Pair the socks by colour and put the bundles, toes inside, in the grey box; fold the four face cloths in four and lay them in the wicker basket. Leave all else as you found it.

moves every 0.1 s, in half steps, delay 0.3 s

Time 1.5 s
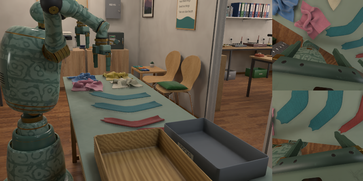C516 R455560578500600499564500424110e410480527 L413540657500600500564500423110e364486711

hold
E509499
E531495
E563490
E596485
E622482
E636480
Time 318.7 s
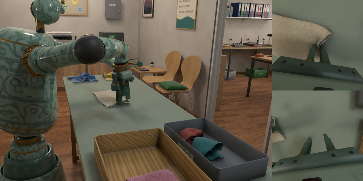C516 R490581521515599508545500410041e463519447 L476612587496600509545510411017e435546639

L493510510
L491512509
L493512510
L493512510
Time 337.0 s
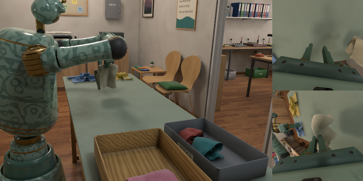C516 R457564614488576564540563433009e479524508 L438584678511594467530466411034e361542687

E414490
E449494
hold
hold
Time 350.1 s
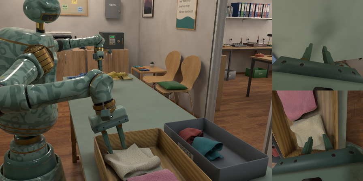C516 R487593428526596492410521461035e403549417 L438584678511594468530466411034e361541687

R530442520
R529446523500498497500
R519466516
hold
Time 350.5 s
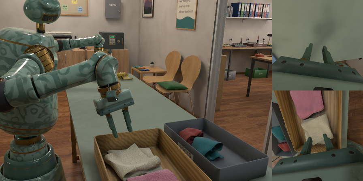C516 R492580431528596492411523461039e410546416 L438584678511594468530466411034e361541687

hold
hold
E502500
E514501
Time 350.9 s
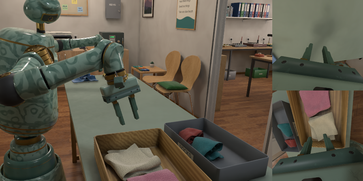C516 R496574433529596493411524461039e414544417 L438584678511594468530466411034e361541687

E538504
E569507
E600509
E625512
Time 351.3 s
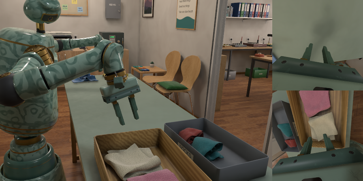C516 R496574433529596493411524460039e414544417 L438584678511594468530466411034e361541687

E644513
E655515
E656515
E648514
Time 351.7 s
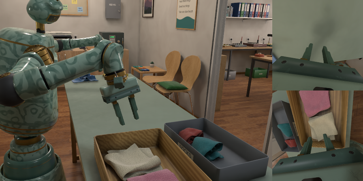C516 R496574433529596493411524460039e414544417 L438584678511594468530466411034e361541687

E632512
E607510
E577507
hold
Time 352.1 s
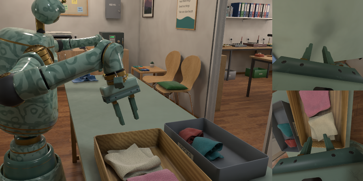C516 R496574433529596493411524460039e413544417 L438584678511594468530466411034e361541687

hold
hold
hold
hold
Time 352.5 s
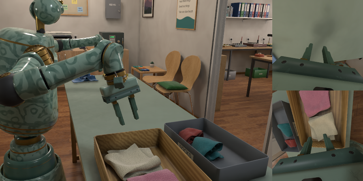C516 R496574433529596493411524460039e413544417 L438584678511594468530466411034e361541687

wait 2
R501494507500490500500 L491500514504514499505
R502490514498478501500 L481500530507526499509
R502488520497472503500 L478500535507530499500
R501490523497472503503 L478502533507532499505
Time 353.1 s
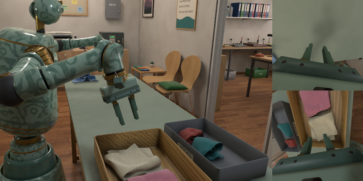C516 R496574434529596493412524460039e414544417 L438584679510594468528466410034e361541687

R501492523497472503500e515502505 L478504533510532499500
R501492523497472503500 L478504533510530499504
R501492526497474503500 L477504531507530499500
R501492528498474501500 L477504531507532499505
